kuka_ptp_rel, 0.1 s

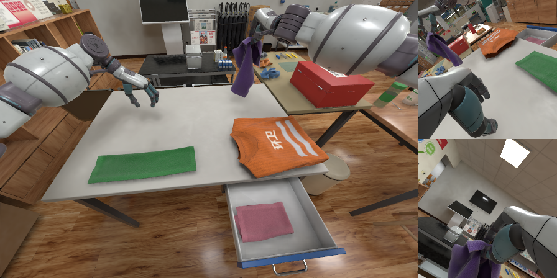R joints 122 53 -87 92 24 -39 69, 994 -292 1168, 68 4 -73, 73 4 68, 3, tips 21 46 154, 29 69 155, 5 69 156. L joints 104 43 -65 72 108 -83 -65, 830 245 953, 0 0 -100, 0 100 0, 52, tips 22 -22 153, 30 -94 154, 6 -94 155. Torso joints 400. Base. Head -6 49. Camera 226 -8 1347, 66 -6 -75, -10 -100 0

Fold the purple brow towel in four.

R: PTP_REL {A1 1.22, A2 -0.33, A3 -0.23, A4 1.04, A5 0.58, A6 -1.15, A7 -0.01}
R: GRIP(0.0)
L: PTP_REL {A1 0.25, A2 0.03, A3 0.07, A4 0.04, A5 0.03, A6 -0.14, A7 0.10}
L: GRIP(52.1)
SET_torso({t1 -2.3})
